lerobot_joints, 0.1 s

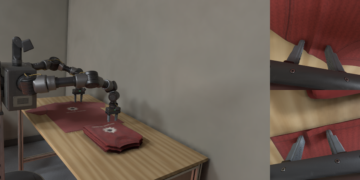R joints 102 25 -129 62 -65 25 39, 647 -346 14, 0 0 -100, -100 1 0, 52. L joints 101 19 -126 62 -65 24 -135, 651 278 14, 0 0 -100, -100 1 0, 50. Torso joints 630. Base. Camera -320 -1766 665, 62 75 -22, 78 -61 10
{"right_j1.pos": 101.9, "right_j2.pos": 24.8, "right_j3.pos": -128.5, "right_j4.pos": 61.6, "right_j5.pos": -64.6, "right_j6.pos": 24.9, "right_j7.pos": 39.3, "right_grip.pos": 48, "left_j1.pos": 101.1, "left_j2.pos": 18.9, "left_j3.pos": -125.8, "left_j4.pos": 62.2, "left_j5.pos": -65.4, "left_j6.pos": 24.1, "left_j7.pos": -135.2, "left_grip.pos": 45, "t1.pos": 630.0, "forward.pos": 0.0, "left.pos": 0.0, "turn_left.pos": 0.0}

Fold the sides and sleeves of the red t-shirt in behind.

{"right_j1.pos": 101.5, "right_j2.pos": 24.3, "right_j3.pos": -128.9, "right_j4.pos": 60.5, "right_j5.pos": -64.7, "right_j6.pos": 25.7, "right_j7.pos": 38.8, "right_grip.pos": 45, "left_j1.pos": 100.7, "left_j2.pos": 18.7, "left_j3.pos": -126.0, "left_j4.pos": 61.7, "left_j5.pos": -65.2, "left_j6.pos": 24.1, "left_j7.pos": -135.4, "left_grip.pos": 45, "t1.pos": 629.5, "forward.pos": 0.0, "left.pos": 0.0, "turn_left.pos": 0.0}
